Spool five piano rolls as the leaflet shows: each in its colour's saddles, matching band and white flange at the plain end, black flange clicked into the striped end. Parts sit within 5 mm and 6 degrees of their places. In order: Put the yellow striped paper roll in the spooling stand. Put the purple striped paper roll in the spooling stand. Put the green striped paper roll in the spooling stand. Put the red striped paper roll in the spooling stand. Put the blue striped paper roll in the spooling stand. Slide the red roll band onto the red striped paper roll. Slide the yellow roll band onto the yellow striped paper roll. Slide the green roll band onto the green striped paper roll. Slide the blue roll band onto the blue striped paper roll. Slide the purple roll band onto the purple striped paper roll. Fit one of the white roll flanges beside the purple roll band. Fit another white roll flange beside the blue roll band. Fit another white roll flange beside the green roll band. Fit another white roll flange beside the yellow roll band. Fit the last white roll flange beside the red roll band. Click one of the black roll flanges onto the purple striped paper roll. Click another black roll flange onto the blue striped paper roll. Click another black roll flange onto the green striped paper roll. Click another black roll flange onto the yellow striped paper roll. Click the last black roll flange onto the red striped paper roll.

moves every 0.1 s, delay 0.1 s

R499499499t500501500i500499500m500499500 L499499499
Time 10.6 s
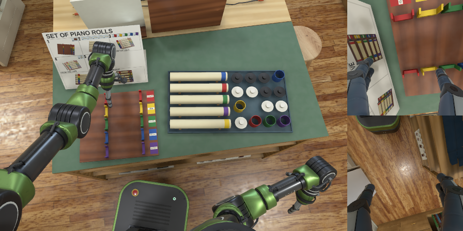C573 R623774253500600500514500599126t500425646i512574647m488574647e548710235 L430774367500600500486500401126t500575645i512426647m488426647e421688304

R496498503501496500500t500509500i500491500m500491500 L506498499500501500500
R491496510503491500500t500512500i500488500m500488500 L517497500501502500500
R482491521505481500500t500511500i500489500m500489500 L534493503502504499500
R471486532507471500500t500510499i500490499m500490499 L552488506503505499500
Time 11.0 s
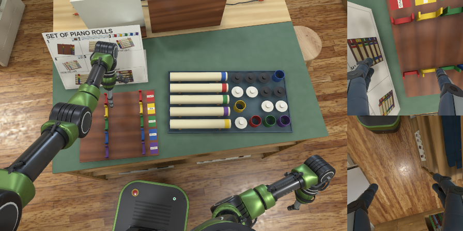C573 R621773256500600502506498600109t500436646i512562647m488562647e545711234 L435773367500600501484501401126t500575645i512426647m488426647e424687304

R460480540508462501500t500511500i500489500m500489500 L566481510504506498500
R451474543509456501500t500511500i500489500m500489500 L573475514506507498500
R445468543508453502500t500512500i500488500m500488500 L574468519508506496500
R441464542507452502500t500511500i500489500m500489500 L572462523510506495500
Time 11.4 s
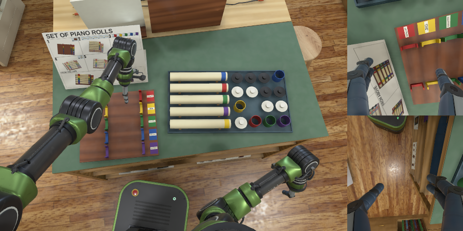C573 R610767268497600509468490594088t500447646i512552647m488552647e536713232 L454768371501600505478505403126t500575645i512426647m488426647e432682307

R439462541507452502500t500511500i500489500m500489500 L566456528512505493500
R438461541507452502500t500511500i500488500m500488500 L561451532512504492500
R437461542507451502500t500512500i500488500m500488500 L551446538513503492500
R437462543507451501500t500504499i500497499m500497499 L541441542514502491500
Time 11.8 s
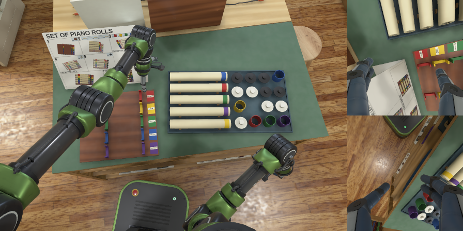C573 R591756282489599512425483564061t500460646i512538647m488538647e525715226 L475755381509598517474519405126t500575645i512426647m488426647e442673311

R436464543508451500500t500515497i500488498m500488498 L526438547514500491500
R436465542509452500500t500503500i500498500m500498500 L512436551514499491500
R435466541509452499500t500513498i500490499m500490499 L493438553513499492500
R434466540510452499500t500497501i500501501m500501501 L475442553512498494500
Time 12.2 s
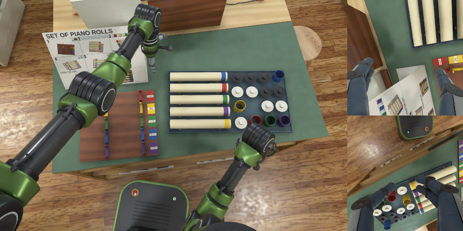C573 R571744296482598512403481516043t500471645i512530646m488530646e521715222 L484735397518593531476535409126t500575645i512426647m488426647e446662316

R432467539511452499500 L457448550510497496500
R431467537511452499500 L444455546509496497500
R429467535512452498500 L434462540507495498500
R428467532513452498500 L427469534505495499500
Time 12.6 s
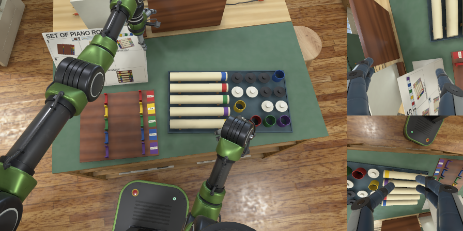C573 R547733310478597512411485456045t500468645i512530647m488530647e521715221 L469718415521588543481547413126t500575645i512426647m488426647e437652323

R428467529513452498500 L422475528503494500500
R428467525513453498500 L418480522502494501500
R432468521513457498500 L416483516501494501500
R439471517513462499500 L414486511501493501500
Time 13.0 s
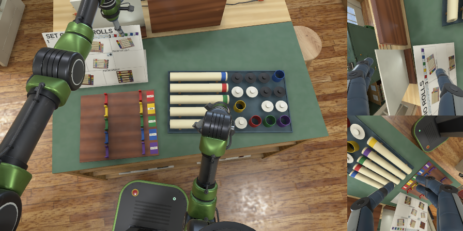C573 R527724318476596512440495420045t500468645i512530647m488530647e521715223 L447712424518587546486549414126t500575645i512426647m488426647e428648327

R451476512511469499500 L413487506500493502500
R464482508508477500500 L413489502500493502500
R477488504505486500500 L413490498499493502500
L414491495499492501500
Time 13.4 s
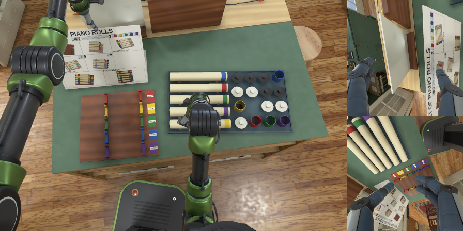C573 R511716322473595514470506405045t500468645i512530647m488530647e521715227 L416708427513587547493548413126t500575645i512426647m488426647e411646329

R495497500501497501500 L414490492499492501500
L414490489499491501500
L414488486499491501500
L415487484500491501500
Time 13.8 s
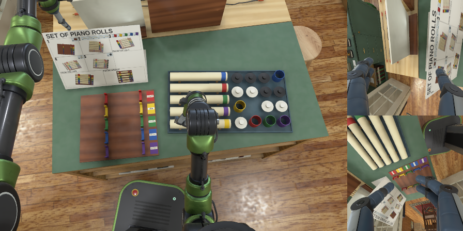C573 R510716322472595514473506404045t500468645i512530647m488530647e521715227 L388705425508588547500547412126t500575645i512426647m488426647e398644328

L416486481500491501500
L418485479501491501500
L424484479501491501500
L432484480501491501500
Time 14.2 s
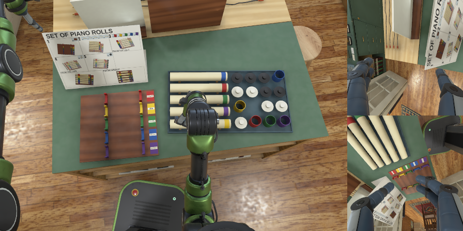C573 R510716322472595514473506404045t500468645i512530647m488530647e521715227 L365701421504588548508548412126t500575645i512426647m488426647e388644326

L446485483501493501500
L461488486501495501500
L477491490501497501500
L489495494
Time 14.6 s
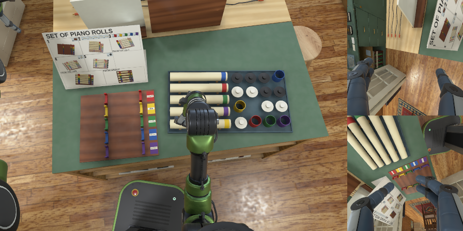C573 R509716322472595514473506404045t500468645i512530647m488530647e521715227 L347697416499587549514549414126t500575645i512426647m488426647e377642323

hold
L500498497
hold
hold
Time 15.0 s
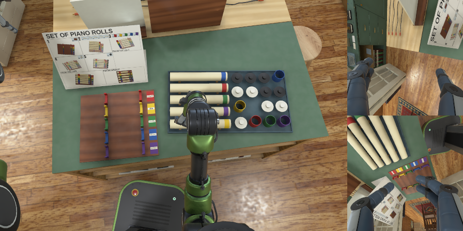C573 R510716322472595514473506404045t500468645i512530647m488530647e521715227 L345697416499587549514549414126t500575645i512426647m488426647e377642323

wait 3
R502500498
hold
R502499497
hold
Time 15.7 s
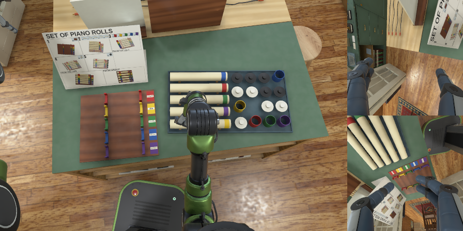C573 R510716322472595514473506404045t500468645i512530647m488530647e521715227 L345697416499587549514549414126t500575645i512426647m488426647e377642323

R501499498
hold
hold
B500498501
B501490507
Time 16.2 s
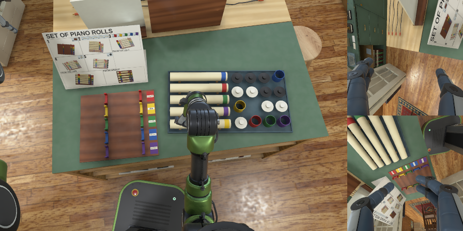C573 R510716322472595514473506404045t500468645i512530647m488530647e521715227 L345697416499587549514549414126t500575645i512426647m488426647e377642323

B501477516
B502463526
B503452533
B505445537
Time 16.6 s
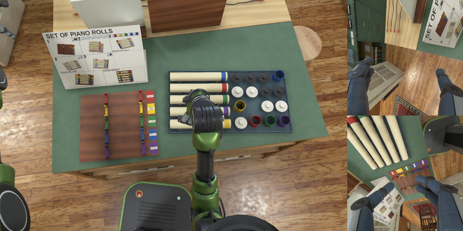C573 R514715324471595512479506402045t500468645i512530647m488530647e530715229 L344698408496587549520549415126t500575645i512426647m488426647e381643318

B505441540
B505440542
B505442541
B505448536
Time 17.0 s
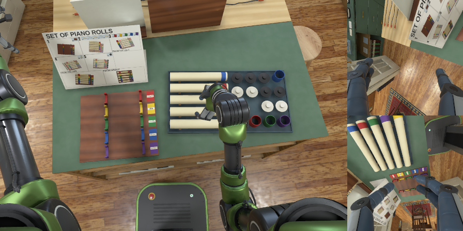C573 R529716329469595508492506401045t500468645i512530647m488530647e558715238 L349697388489587548531549419126t500575645i512426647m488426647e398642304

B503457530
B502468523
B501480514
hold
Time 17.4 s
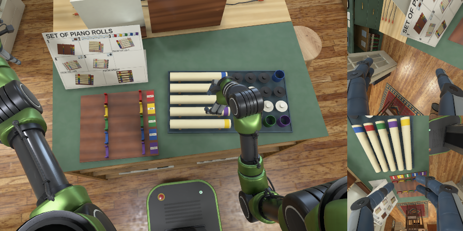C573 R535716332469595506499506400045t500468645i512530647m488530647e569715243 L352696379485587547536549421126t500575645i512426647m488426647e405642298

hold
hold
hold
hold
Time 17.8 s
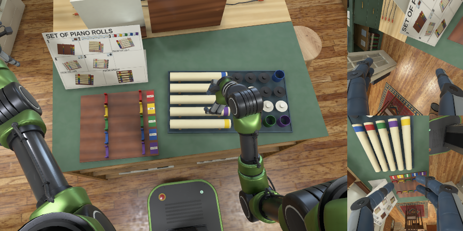C573 R534715332469595506500506400045t500468645i512530647m488530647e571715244 L350697378486587547537549421126t500575645i512426647m488426647e406642298

hold
hold
hold
hold
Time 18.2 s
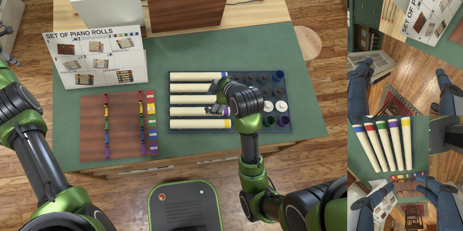C573 R535716332469595506499506400045t500468645i512530647m488530647e571715244 L351697379485587547537549421126t500575645i512426647m488426647e406642298

hold
hold
hold
hold
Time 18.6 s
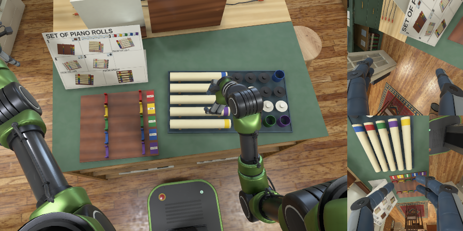C573 R534715332469595506500506400045t500468645i512530647m488530647e571715244 L350697378486587547537549421126t500575645i512426647m488426647e406642298

hold
R502501499 L503500498
R501505499e499506502 L502505497e500502501
R500512499e499512502 L501511497e500509501
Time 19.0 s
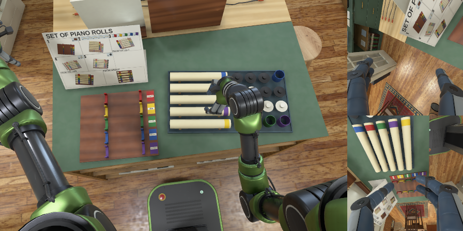C573 R534716332469595506500506400045t500468645i512530647m488530647e571715244 L351697379485587547537549421126t500575645i512426647m488426647e406642298

R501519499e499520502 L501518497e500517501
R501525499e500525501 L502524498e500521501
R502531499e500527499 L503529498e500524501
R502532499e500528498 L503530498e500524501
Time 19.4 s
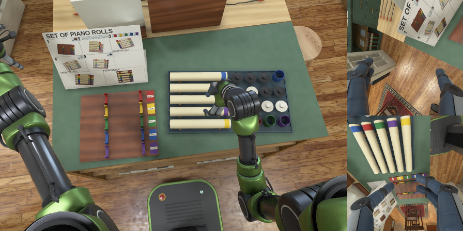C573 R534722332469595506500506400045t500468645i512530647m488530647e571720244 L351704378486587547537549421126t500575645i512426647m488426647e406647298

R502530499e500528499 L503529498e500525501
R501528499e500528501 L502527498e500524501
R501528499e500528501 L502527498e500525501
R501528499e500528501 L502527498e500524501
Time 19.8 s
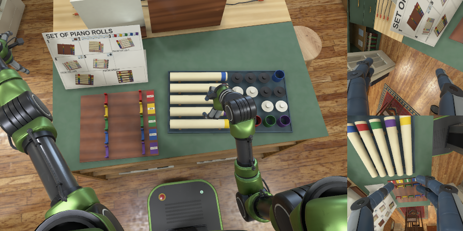C573 R534733332469595506500506400045t500468645i512530647m488530647e571731243 L351715378486587547537549421126t500575645i512426647m488426647e406658298

R501527499e500528502 L502526498e500524501
R501528499e500528501 L502527498e500525501
R501527499e499528502 L502525498e500525501
R501527499e500528502 L502526498e500525501
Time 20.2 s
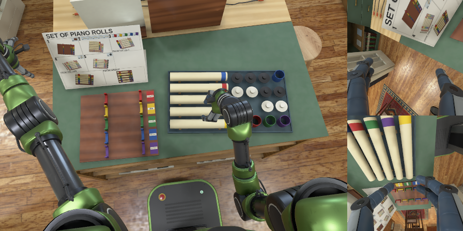C573 R534742332469595506500506400045t500468645i512530647m488530647e571740243 L351724378486587547537549421126t500575645i512426647m488426647e406667298

R501527499e500528502 L502526498e500525501
R501528499e500528501 L502527498e500525501
R501528499e500528501 L502527498e500525501
R501527499e500528502 L502526498e500525501
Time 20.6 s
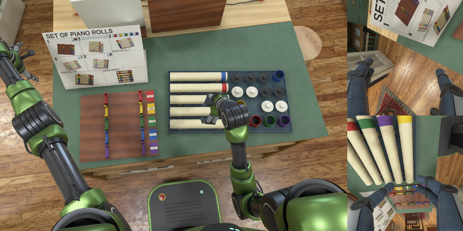C573 R534750332469595506500506400045t500468645i512530647m488530647e571746243 L351732378485587547537549421126t500575645i512426647m488426647e406673298

R501527499e499528502 L502526498e500525501
R501526499e499528502 L502525498e500525501
R501527499e500528502 L502526498e500525501
R502527499e499528502 L502525498e500526501
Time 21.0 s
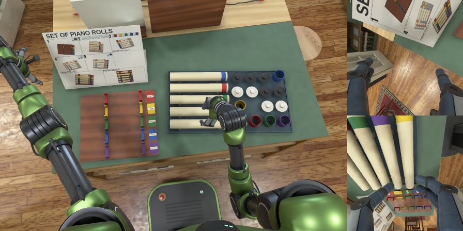C573 R534759332469595506500506400045t500468645i512530647m488530647e571755243 L351740378485587547537549421126t500575645i512426647m488426647e406682298

R502525499e499528504 L502523498e500526501
R501520499e498527506 L502518498e500524501
R501513499e498519505 L502512498e500516501
hold
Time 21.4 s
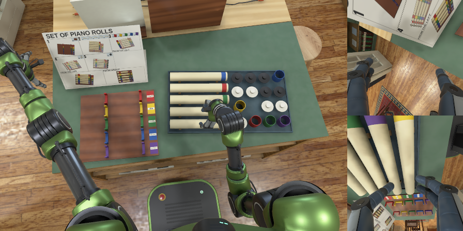C573 R534767332469595506500506400045t500468645i512530647m488530647e571766244 L351748378485587547537549421126t500575645i512426647m488426647e406693298

hold
hold
hold
hold
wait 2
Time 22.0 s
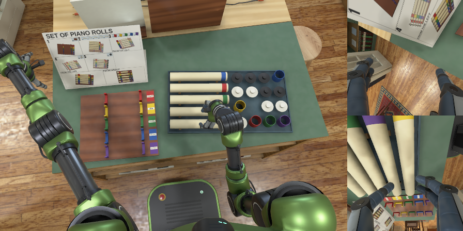C573 R534767332469595506500506400045t500468645i512530647m488530647e571767244 L351749378485587547537549421126t500575645i512426647m488426647e406694298

R500510498
R498521497
R497534495501499500500
R497541495
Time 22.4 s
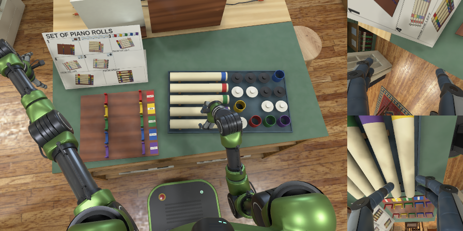C573 R534771332469595506500506400045t500468645i512530647m488530647e571767242 L351749378485587547537549421126t500575645i512426647m488426647e406694298

R498541496
R500537497
R501530498
R501523499t500504500i500496500m500496500
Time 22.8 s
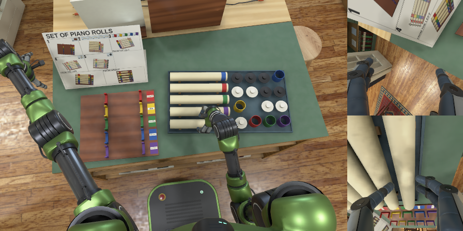C573 R533784331469595506500507400046t500468645i512530647m488530647e574767235 L351749378485587547537549421126t500575645i512426647m488426647e406694298

R501514499t500511500i500489500m500489500
Rt500504499i500497499m500497499
Rt500508498i500493498m500494498
Rt500514495i500489496m500490497
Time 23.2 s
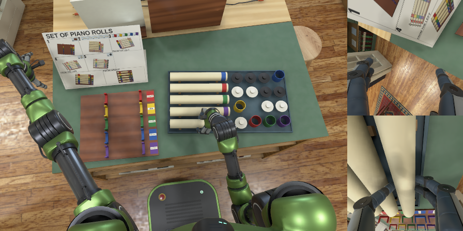C573 R533788331469595507500507400039t500471645i512528647m488527647e574766232 L351749378485587547537549421126t500575645i512426647m488426647e406693298

Rt500516495i500488497m500489497
R501499499t500517495i500486497m500487497
R501489499
R500476499
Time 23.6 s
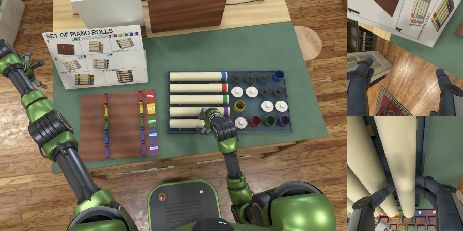C573 R533788331469595507500507400037t500473644i512527646m488526646e574766232 L351749378485587547537549421126t500575645i512426647m488426647e406693298

R496454502500499500500
R488439506499498500500
R467442514498495500500
R445455521497492500500
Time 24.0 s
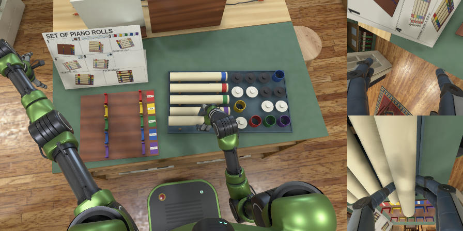C573 R530775332469595506502507400037t500473644i512527647m488526646e573767238 L351749378485587547537549421126t500575645i512426647m488426647e406693298

R428470526496492501500
R419479527497493501500
R415485526497495502500
R413489523
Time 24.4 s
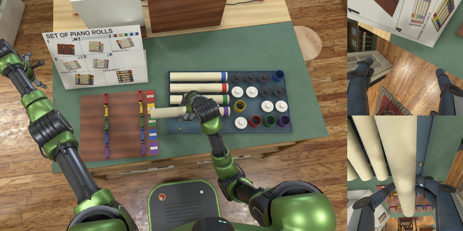C573 R508765341469595500510503401037t500473644i512527647m488526646e562764259 L351749379485587547537549421126t500575645i512426647m488426647e406694298

R412492519499497502500
R411495516500497502500
R410495511500496501500
R409495507500496501500
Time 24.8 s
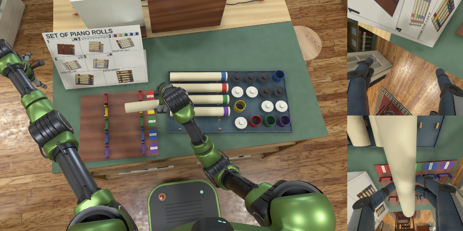C573 R480763347468595497513501401037t500473644i512527647m488526646e548758272 L351749379485587547537549421126t500575645i512426647m488426647e406694298

R409495502500497500500
R409497498500498500500
R411502496500500500500
R416510496500503499500
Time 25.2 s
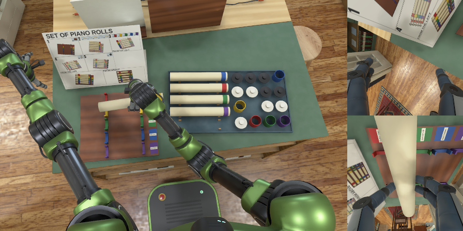C573 R451762348468595495517500401037t500473644i512527647m488526646e531748279 L350749379485587547537549421126t500575645i512426647m488426647e406694298

R435523498500506499500
R457535501501507499500
R478537501501506500500
R492532501
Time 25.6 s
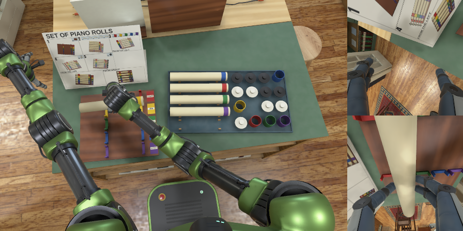C573 R430770348470595496511499401037t500473644i512527647m488526646e517737282 L350749379486587547537549421126t500575645i512426647m488426647e406694298

R499521500
hold
hold
Rt500515496i500485496
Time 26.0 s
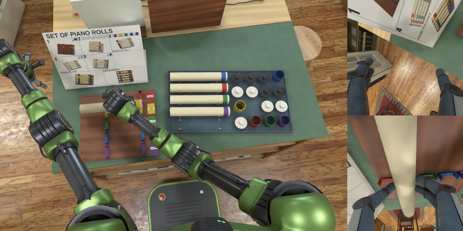C573 R429777348470595497509500400037t500473644i512527647m488526646e516736281 L351749379485587547537549421126t500575645i512426647m488426647e406694298

hold
hold
hold
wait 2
R500505497500500501500
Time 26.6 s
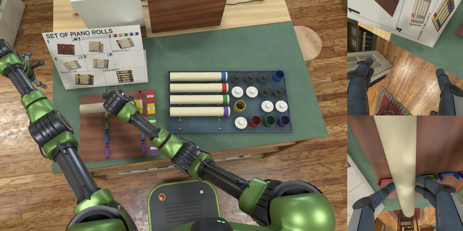C573 R429777348470595497509500400037t500473645i512527647m488526646e516737281 L350749379485587547537549421126t500575645i512426647m488426647e406694298

R499512496500499501500
R499519495
R500520496
R501518498
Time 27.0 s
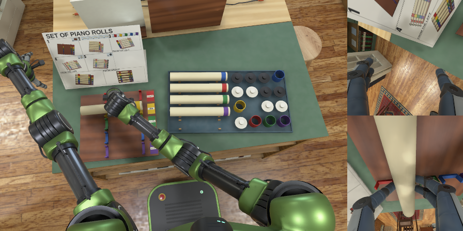C573 R428781348469595497510500400037t500473645i512527647m488526646e517737280 L350749379485587547537549421126t500575645i512426647m488426647e406694298

R501514499t500512497i500489497m500491498
R501508499t500504499i500496499m500497499
Rt500499500i500501500m500501500
Rt500498500i500502500m500502500
